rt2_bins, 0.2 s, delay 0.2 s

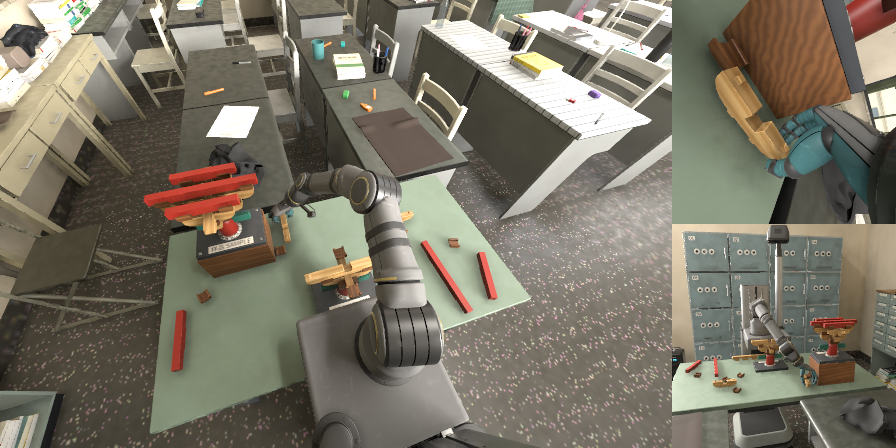R 589 166 28, 26 0 -97, 1 100 0, 33, tips 10 17 104, 18 62 105, 3 63 105. Base. Head -17 55. Camera 9 138 766, 55 -17 -82, -30 -96 0

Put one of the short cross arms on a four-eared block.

0 129 128 141 128 129 128 144 129 127 128 128 128 128 129 128 128 128 128 128 128 128
